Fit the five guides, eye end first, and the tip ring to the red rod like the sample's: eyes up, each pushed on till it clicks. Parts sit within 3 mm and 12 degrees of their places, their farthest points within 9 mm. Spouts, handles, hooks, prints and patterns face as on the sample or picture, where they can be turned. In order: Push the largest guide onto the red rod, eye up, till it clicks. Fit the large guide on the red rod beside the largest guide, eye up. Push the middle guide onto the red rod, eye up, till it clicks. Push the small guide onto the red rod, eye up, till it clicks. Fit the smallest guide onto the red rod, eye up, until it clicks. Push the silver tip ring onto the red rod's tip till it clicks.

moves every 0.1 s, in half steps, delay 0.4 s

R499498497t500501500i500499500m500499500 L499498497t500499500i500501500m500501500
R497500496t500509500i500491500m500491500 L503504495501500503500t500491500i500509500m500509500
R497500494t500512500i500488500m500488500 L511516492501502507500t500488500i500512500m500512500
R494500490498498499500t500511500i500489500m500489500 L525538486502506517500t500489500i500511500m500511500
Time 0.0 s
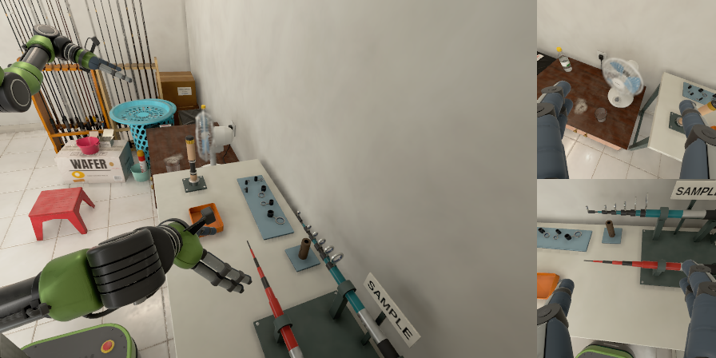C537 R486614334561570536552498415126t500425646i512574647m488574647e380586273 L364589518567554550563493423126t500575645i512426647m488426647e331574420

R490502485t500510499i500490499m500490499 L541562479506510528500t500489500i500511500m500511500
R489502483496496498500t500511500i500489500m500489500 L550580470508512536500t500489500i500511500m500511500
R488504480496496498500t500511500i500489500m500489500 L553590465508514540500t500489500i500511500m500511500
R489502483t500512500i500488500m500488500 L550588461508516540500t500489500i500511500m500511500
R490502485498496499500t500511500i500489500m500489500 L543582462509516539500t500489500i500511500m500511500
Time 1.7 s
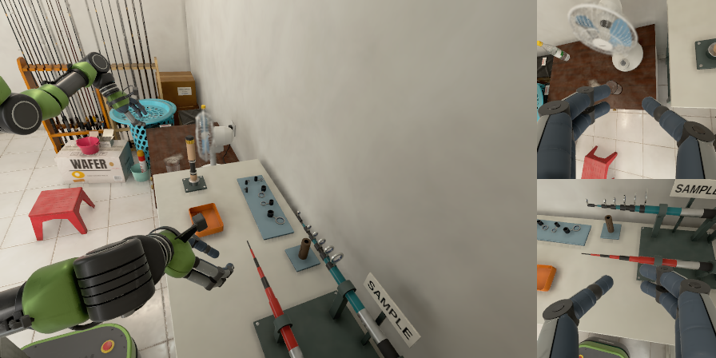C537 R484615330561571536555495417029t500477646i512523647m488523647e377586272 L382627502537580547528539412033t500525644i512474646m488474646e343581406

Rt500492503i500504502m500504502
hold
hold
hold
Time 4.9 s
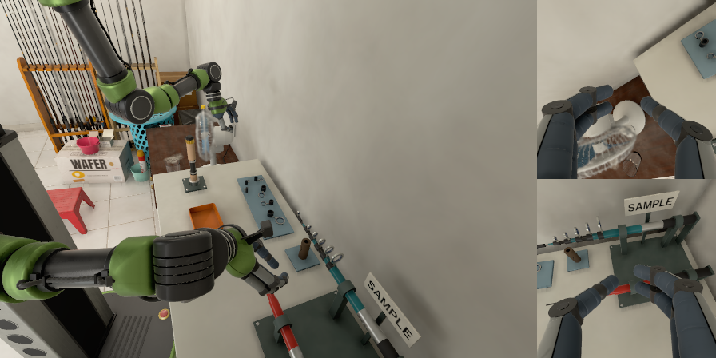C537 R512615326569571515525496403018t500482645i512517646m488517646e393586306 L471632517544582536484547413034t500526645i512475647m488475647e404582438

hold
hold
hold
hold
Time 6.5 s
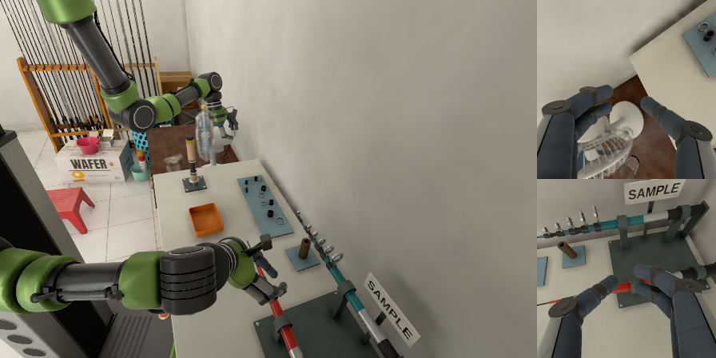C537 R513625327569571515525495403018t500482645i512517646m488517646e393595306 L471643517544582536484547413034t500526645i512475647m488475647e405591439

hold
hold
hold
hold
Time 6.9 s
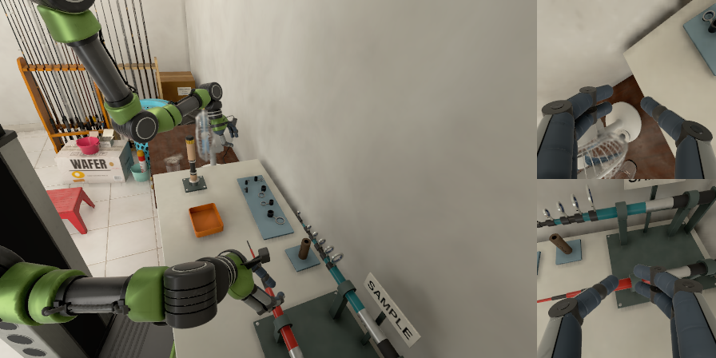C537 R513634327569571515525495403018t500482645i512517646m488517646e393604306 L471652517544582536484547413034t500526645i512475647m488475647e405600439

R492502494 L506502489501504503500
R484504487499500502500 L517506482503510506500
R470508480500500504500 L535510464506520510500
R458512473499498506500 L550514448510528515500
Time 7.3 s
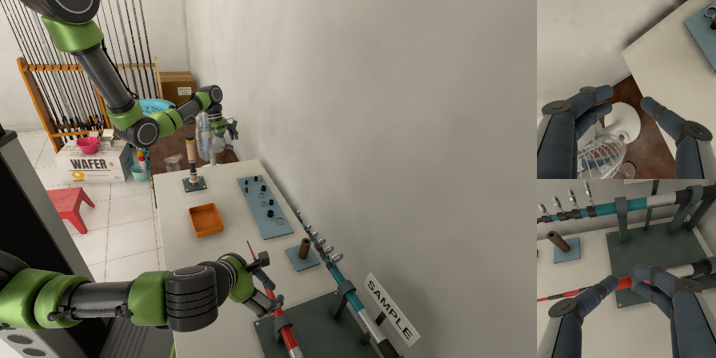C537 R513636327569571515525495403018t500482645i512517646m488517646e393607306 L472654517544582536484547413034t500526645i512475647m488475647e405603439

R445516466500498509500 L561518435510536519500
R438518463500498509500 L565520428512538520500
R431516463500498509500 L565518424514540521500
R427518463499498511500 L565518421514542521500
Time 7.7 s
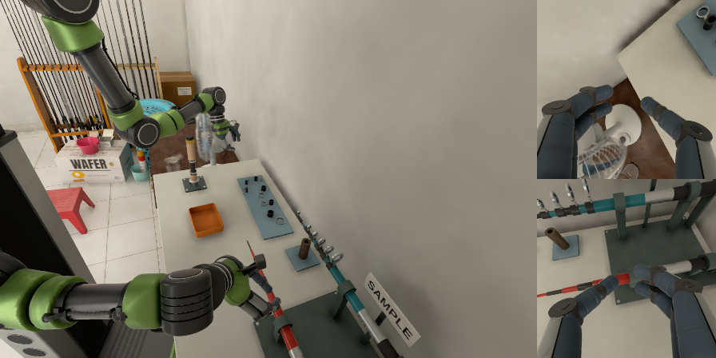C537 R510637325568572514525495403018t500482645i512517646m488517646e392607306 L475655514543583535477548415034t500526645i512475647m488475647e406603439

R433514469500498509500 L561516419517542520500
R443510474500498509500 L559516418517542520500
R463506485 L555512418517542520500
L554512415517542520500
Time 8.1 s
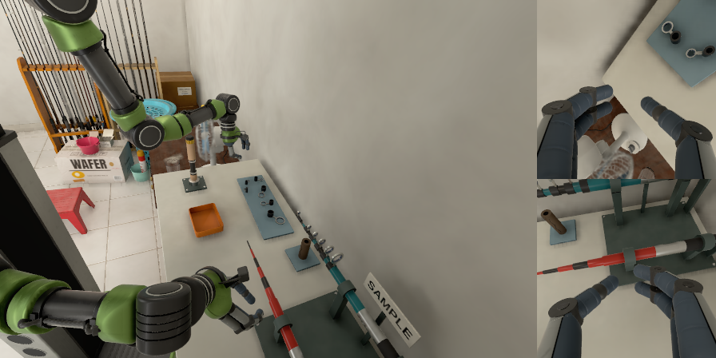C537 R501640319565575515527497404018t500482645i512517646m488517646e385607307 L485658503541585532455550426034t500526645i512475647m488475647e410603437

L552510414517542518500
L549508413517542518500
L546506413518542517500
L542506412518542517500
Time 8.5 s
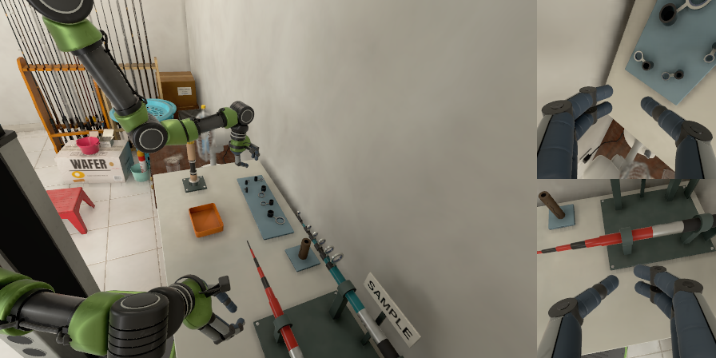C537 R492641316561578516528498404018t500482645i512517646m488517646e379606308 L495661490538587531434549444034t500526645i512475647m488475647e414603433

L539504410518542517500
L538504407519542515500
L536502406521542516500
L534500407522542514500
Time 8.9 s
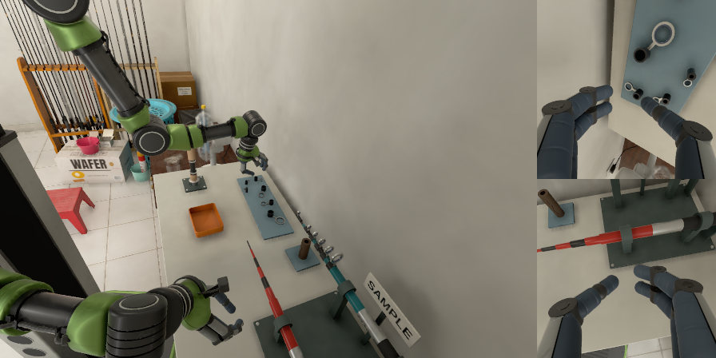C537 R492642316561578516528498404018t500482645i512517646m488517646e379606309 L503662477536588531418546466034t500526645i512475647m488475647e418602430

L532498406522542514500
L528496404520542513500
L525494402522542514500
L522494403523542512500
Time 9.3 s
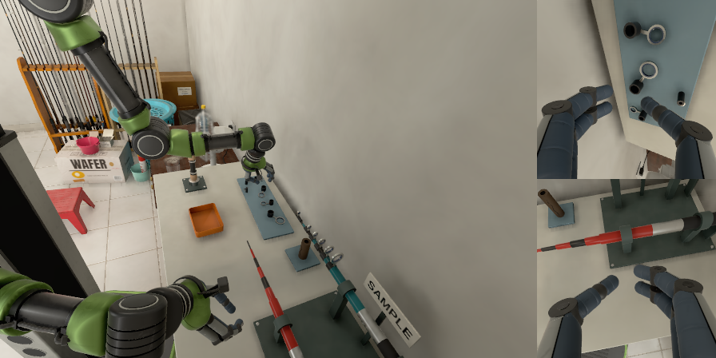C537 R492642316561578516528498404018t500482645i512517646m488517646e379606309 L509663462536587532409541491034t500526645i512475647m488475647e421602425

L519500408521538511500
L516510418518532512500
L511528440513520514500
L506544463509510514500
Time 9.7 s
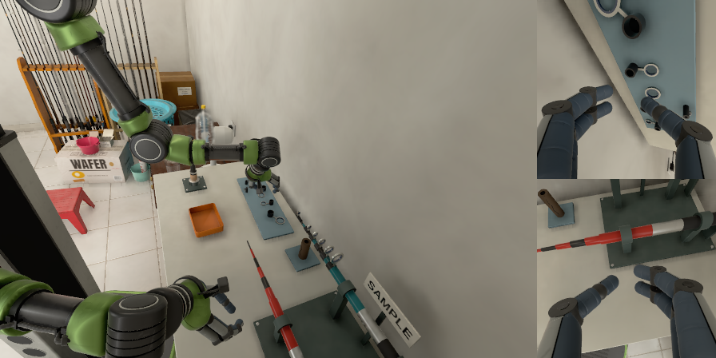C537 R492642316561578516528498404018t500482645i512517646m488517646e379606309 L514663447537586535407533517034t500526645i512475647m488475647e423601419

L503546481503502511500
L499540493502498510500
L499524497
hold
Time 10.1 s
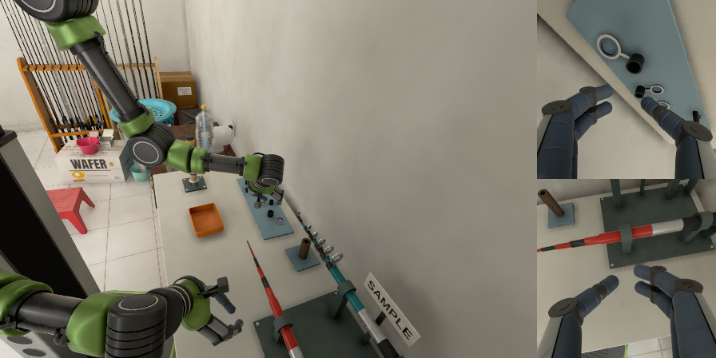C537 R492642316561578516528498404018t500482645i512517646m488517646e379606309 L516665435537585537409524535034t500526645i512475647m488475647e426600414

hold
hold
hold
hold
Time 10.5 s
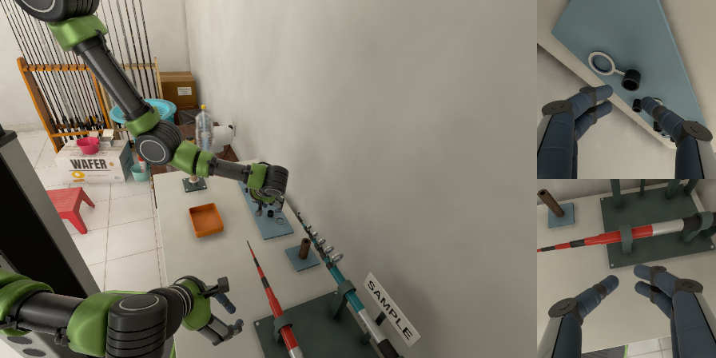C537 R492642316561578516528498404018t500482645i512517646m488517646e379606309 L517671433532586539408519535034t500526645i512475647m488475647e431598413

hold
L499500502
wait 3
L500502500
L502506501
L502514501
L502520501499500497500
L503524499
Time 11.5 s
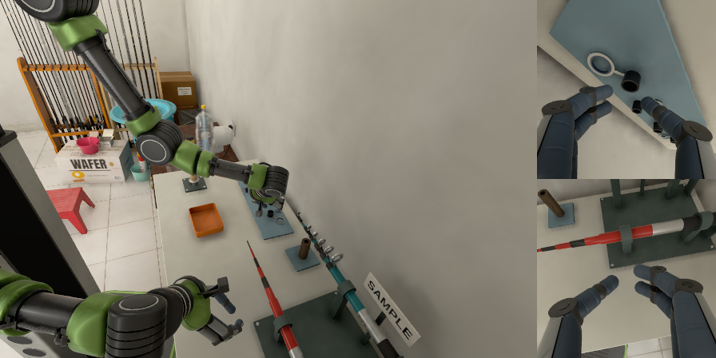C537 R492642316561578516528498404018t500482645i512517646m488517646e379606309 L517672433532587538408519535034t500526645i512475647m488475647e432598413

L502524501t500496500i500504500m500505500
L500520500t500490500i500505500
L498514499t500495500i500505500m500505500
Lt500495500i500505500m500505500
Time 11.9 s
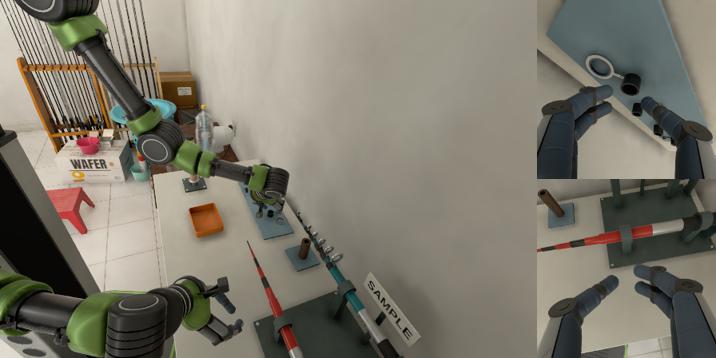C537 R492642316561578516528498404018t500482645i512517646m488517646e379606309 L517674433532587538408519535034t500526645i512475647m488475647e433597413

Lt500497500i500505500m500505500
L497500501t500497499i500502499m500502499
R499500502 Lt500493497i500505498m500503498
Lt500490496i500508497m500505498
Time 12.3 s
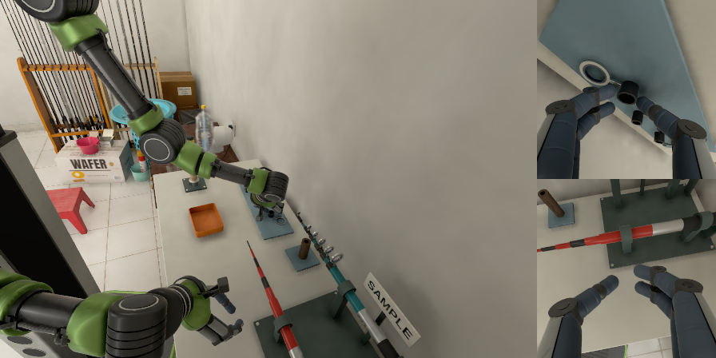C537 R492642316561578516528498404018t500482645i512517646m488517646e379606309 L518677433533586538408520535023t500520645i512479647m488480647e434597413

Li500509497m500505498
Li500510497m500505499
hold
Lt500494498m500501500
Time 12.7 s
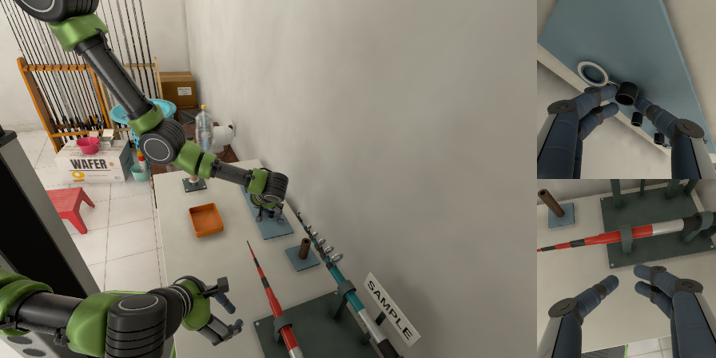C537 R492642316561578516528498404018t500482645i512517646m488517646e379606309 L518678433533586538408520535018t500517645i512480647m488484645e434597413

Lt500497499i500507498m500497501
Lt500499500i500506499m500496501
hold
Lt500498500
Lt500497499
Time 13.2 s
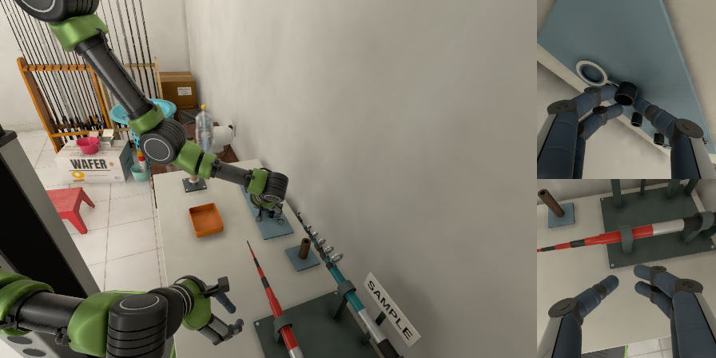C537 R492642316561578516528498404018t500482645i512517646m488517646e379606309 L518678433533586538408520534014t500516644i512480646m488489644e434597413

L500494500
L500484500
L496472498496500498500
L492462494493502496500
L486462488484502492500
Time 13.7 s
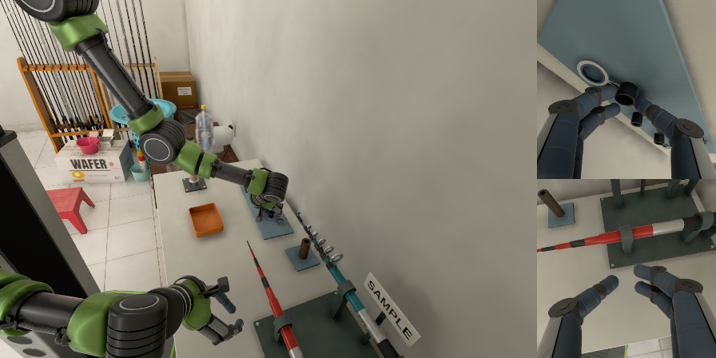C537 R492642316561578516528498404018t500482645i512517646m488517646e379606309 L518678433533586538408520535017t500517645i512481647m488486645e434597413

L480468478473502486500
L474480473464502483500
L469486468458504480500
L469490465458504478500
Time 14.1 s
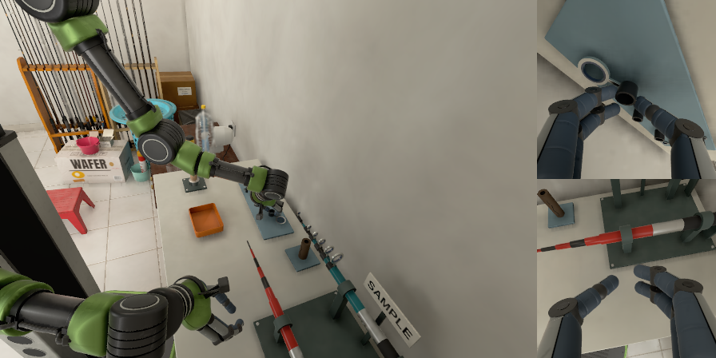C537 R492642316561578516528498404018t500482645i512517646m488517646e379606309 L518675433534587537408521534017t500517645i512481647m488486645e432598413

L469492465456504477500
L469492465456504477500
L469492465456504477500
L469492465456504477500
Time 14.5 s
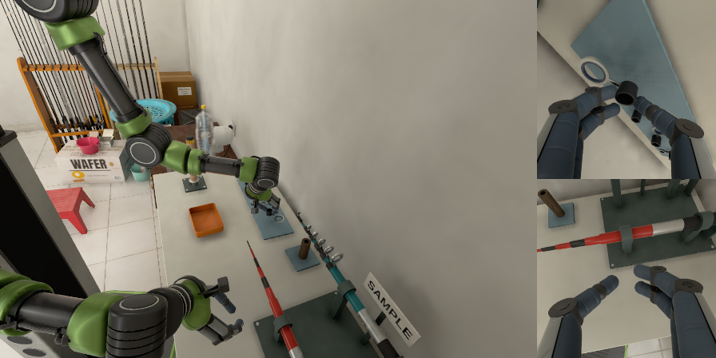C537 R492642316561578516528498404018t500482645i512517646m488517646e379606309 L514671429541589522411534531017t500517645i512481647m488486645e422602415

L470492463456502477500
L470492463456504477500
L470494463456504477500
R498498499 L469494465456504477500
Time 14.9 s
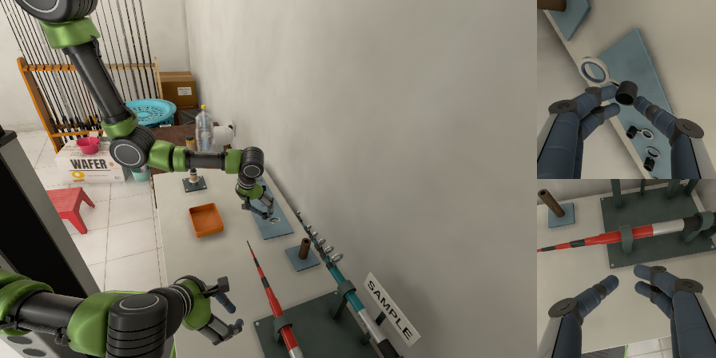C537 R492642316561578516528498404018t500482645i512517646m488517646e379606309 L510670423552585499417551523017t500517645i512481647m488486645e409605417

L467494464456502477500
L467494464458502478500
L468496463457504479500
L470496463456504477500
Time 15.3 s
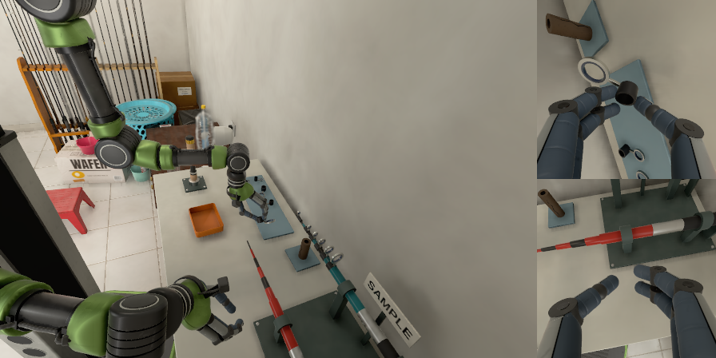C537 R492642316561578516528498404018t500482645i512517646m488517646e379606309 L505668416562575479425565510017t500517645i512481647m488486645e399607417

L470496463456504477500
L470496463456502477500
L470494463456502477500
L470496463458504478500
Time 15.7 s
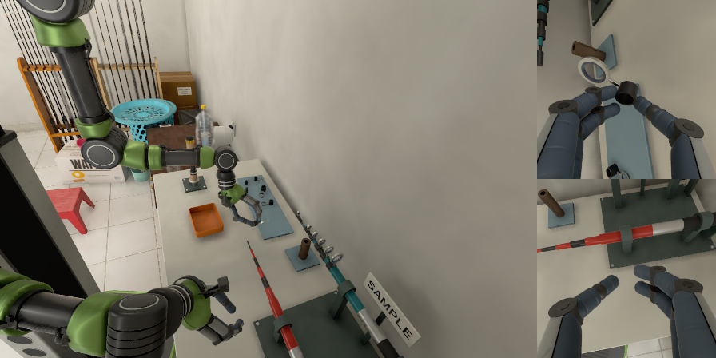C537 R492642316561578516528498404018t500482645i512517646m488517646e379606309 L501667410570560461433574494017t500517645i512481647m488486645e390607416

L472496463458504478500
L479496459463504480500
L488498458472502485500
L496498460481500490500
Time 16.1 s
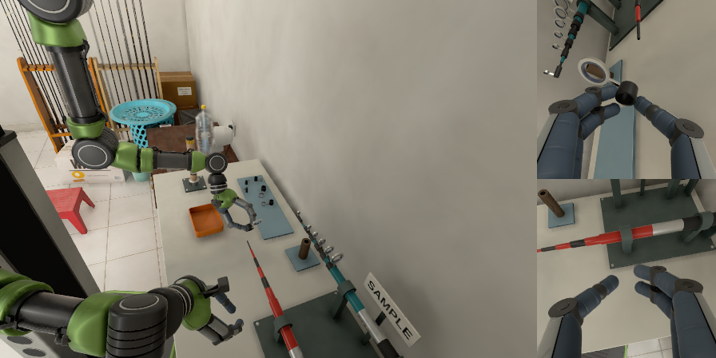C537 R492642316561578516528498404018t500482645i512517646m488517646e379606309 L496667404575540448442578477017t500517645i512481647m488486645e385607415

L503498465
L504498475
hold
hold
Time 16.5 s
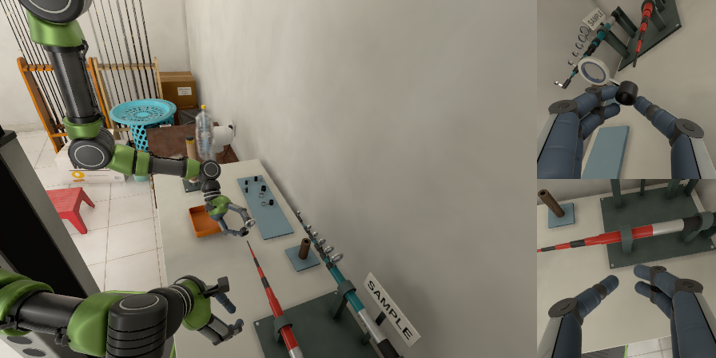C537 R492642316561578516528498404018t500482645i512517646m488517646e379606309 L493666397577520440450578461017t500517645i512481647m488486645e383607414

hold
hold
L500498496501502498500
L502498492502504496500
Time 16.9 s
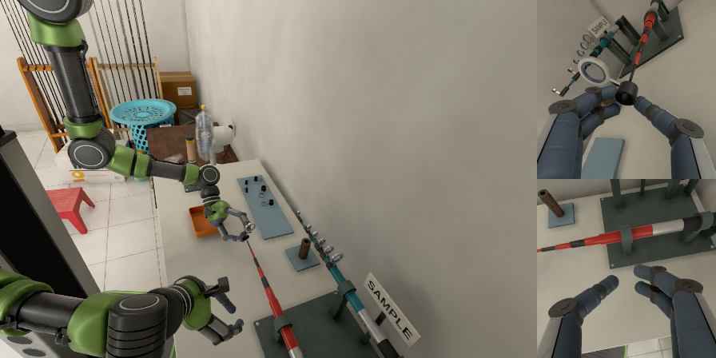C537 R492642316561578516528498404018t500482645i512517646m488517646e379606309 L494665393578515439452577457017t500517645i512481647m488486645e383607414

L505498482502504492500
L508498477502506488500
L511500470502506483500
L515498467503508481500
L515500463503508481500
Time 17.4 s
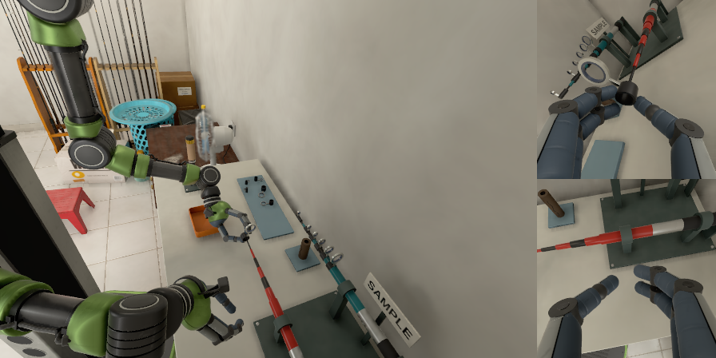C537 R492642316561578516528498404018t500482645i512517646m488517646e379606309 L494665392577515438452577458017t500517645i512481647m488486645e383607414

L518498457505508482500
L523500444504506484500
L529498432506504485500
L533498420505502487500
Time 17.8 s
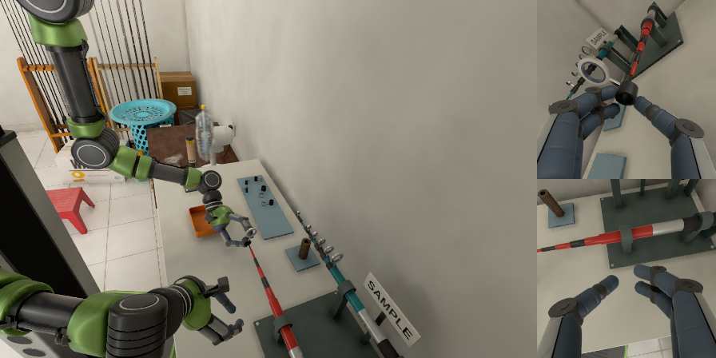C537 R492642316561578516528498404018t500482645i512517646m488517646e379606309 L496665387576509436458582461017t500517645i512481647m488486645e385607415

L534498414505500487500
L534500410505500487500t500496499i500507497m500501500
L536498411505500487500t500495499i500508497m500502500
L535500412507500488500t500494499i500509497
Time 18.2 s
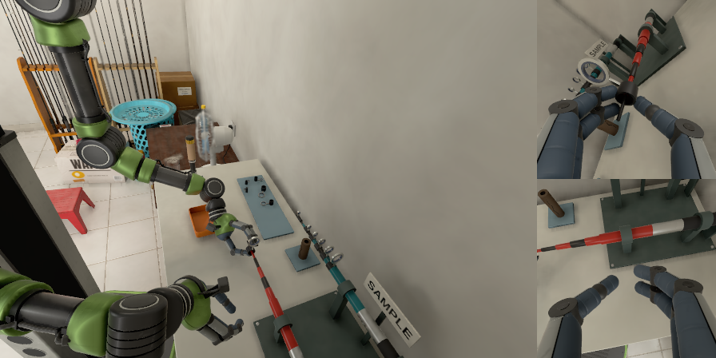C537 R492642316561578516528498404018t500482645i512517646m488517646e379606309 L500665378575503433464586464017t500517645i512481647m488486645e388607416

L533498416506500489500t500493498m500503499
L528500431505500491500t500494498m500501499
L520498449t500493497m500502499
L511498472502500496500t500497499i500507498m500498501
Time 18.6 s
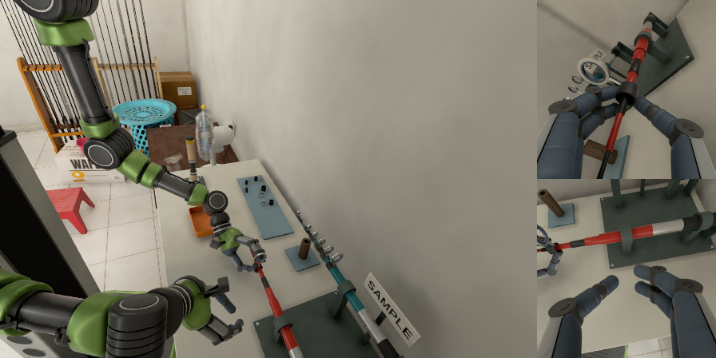C537 R492642316561578516528498404018t500482645i512517646m488517646e379606309 L506665364575500434471590467016t500517645i512482646m488487645e394607416

Lt500498499i500506498m500497501
L500498496
hold
hold
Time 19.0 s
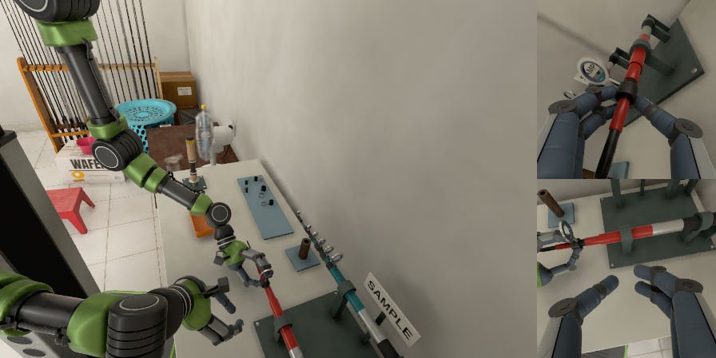C537 R492642316561578516528498404018t500482645i512517646m488517646e379606309 L511665353575498434475592469014t500516645i512481647m488489644e401607414

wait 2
L499498502502500501500
L499498502503498504500
L500496500
L503496495503498504500
